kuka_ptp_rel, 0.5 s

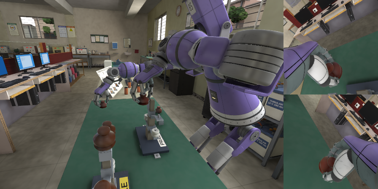R joints 103 41 -76 62 89 -51 -19, 677 -232 102, 1 0 -100, 82 57 0, 43, tips 15 16 124, 24 75 125, 6 74 125, -10 42 57. L joints 132 41 -89 125 66 -98 98, 483 105 262, 0 0 -100, -96 -29 0, 43, tips 16 -17 125, 24 -75 125, 5 -75 125, -10 -43 56. Torso joints 384. Base. Camera 596 591 456, -20 -92 -34, -98 21 2

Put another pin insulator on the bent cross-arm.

R: PTP_REL {A1 2.22, A2 2.68, A3 3.98, A4 11.19, A5 7.67, A6 -10.89, A7 -12.59}
R: GRIP(28.3)
R: SET_ring({ring_x 0.0, ring_y 0.6, ring_z -1.1})
L: GRIP(28.1)
